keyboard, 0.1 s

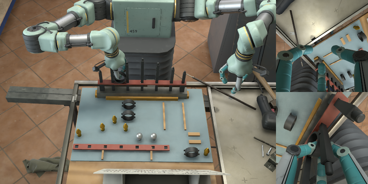R -80 1027 957, 15 98 15, -5 -14 99, 1, tips 0 -13 146, 5 1 146, -7 2 147. L 369 912 794, 0 100 0, -8 0 -100, 46, tips 0 31 147, 27 -16 147, -26 -16 146. Base. Camera 1186, 0 77 64, 100 0 0

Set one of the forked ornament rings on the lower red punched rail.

R> s1 j2 x1
